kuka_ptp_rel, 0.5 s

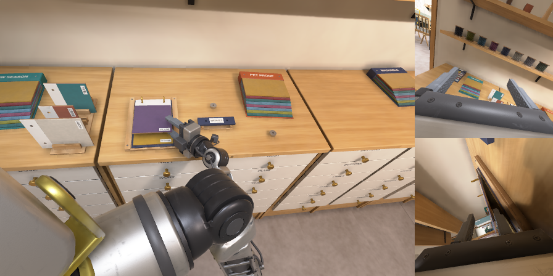R joints -23 10 26 129 -113 41 53, 416 -305 55, 95 26 -17, -19 8 -98, 42. L joints 52 72 19 143 -103 84 51, 342 273 450, 97 -22 -7, -21 -97 14, 110. Torso joints 456. Base. Camera -37 -111 622, 49 -39 -78, -51 -86 11

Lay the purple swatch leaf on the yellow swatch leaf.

R: PTP_REL {A1 -6.82, A2 1.14, A3 5.43, A4 5.73, A5 7.11, A6 1.09, A7 -2.48}
L: PTP_REL {A1 0.03, A2 0.05, A3 -0.17, A4 -0.02, A5 -0.07, A6 -0.10, A7 0.02}
